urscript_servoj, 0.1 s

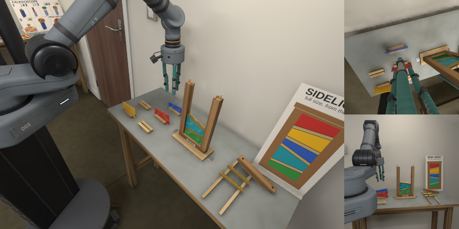R joints -45 -14 43 86 -23 59 -43, 409 467 155, 9 -4 -100, 100 4 8, 39. Torso joints 785. Base. Camera 627 -220 591, -23 74 -63, 94 34 7
servoj([-0.7915, -0.2523, 0.7493, 1.5059, -0.3979, 1.0292, -0.7587])
rq_move(176)
set_torso([0.785])
set_base([0.000, 0.000, 0.0000])

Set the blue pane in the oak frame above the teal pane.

servoj([-0.8638, -0.2285, 0.9071, 1.2994, -0.4896, 1.0952, -0.7019])
